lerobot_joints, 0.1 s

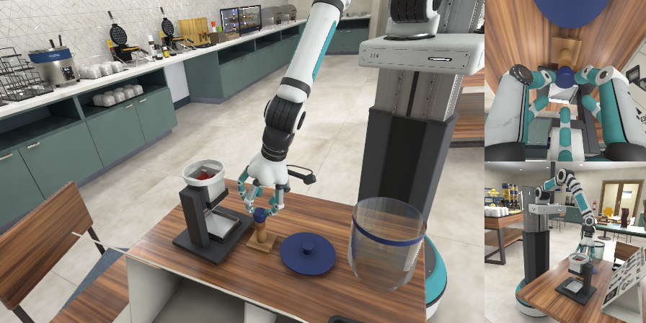R joints -2 64 78 -27 33 48, 709 -43 899, 14 -25 -96, 90 -38 23, 55, tips 0 -36 146, 34 -11 146, 21 29 146, -21 29 146, -34 -11 146. Torso joints 849. Base. Camera 1093 398 1347, -54 -69 -48, -75 65 -10
{"j1.pos": -1.6, "j2.pos": 63.7, "j3.pos": 78.5, "j4.pos": -27.3, "j5.pos": 32.9, "j6.pos": 48.1, "grip.pos": 35, "thumb_x.pos": 0.0, "thumb_y.pos": -35.7, "thumb_z.pos": 146.2, "index_x.pos": 33.6, "index_y.pos": -11.0, "index_z.pos": 146.2, "middle_x.pos": 20.9, "middle_y.pos": 28.8, "middle_z.pos": 146.1, "ring_x.pos": -20.8, "ring_y.pos": 28.6, "ring_z.pos": 146.4, "little_x.pos": -34.2, "little_y.pos": -10.9, "little_z.pos": 146.5, "t1.pos": 849.1, "forward.pos": 0.0, "left.pos": 0.0, "turn_left.pos": 0.0}

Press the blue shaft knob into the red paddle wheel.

{"j1.pos": -1.5, "j2.pos": 65.6, "j3.pos": 76.9, "j4.pos": -26.8, "j5.pos": 32.9, "j6.pos": 47.4, "grip.pos": 35, "thumb_x.pos": 0.0, "thumb_y.pos": -35.8, "thumb_z.pos": 146.1, "index_x.pos": 33.7, "index_y.pos": -10.9, "index_z.pos": 146.2, "middle_x.pos": 21.1, "middle_y.pos": 28.8, "middle_z.pos": 146.1, "ring_x.pos": -20.9, "ring_y.pos": 28.7, "ring_z.pos": 146.3, "little_x.pos": -34.2, "little_y.pos": -11.6, "little_z.pos": 146.4, "t1.pos": 849.1, "forward.pos": 0.0, "left.pos": 0.1, "turn_left.pos": 0.0}
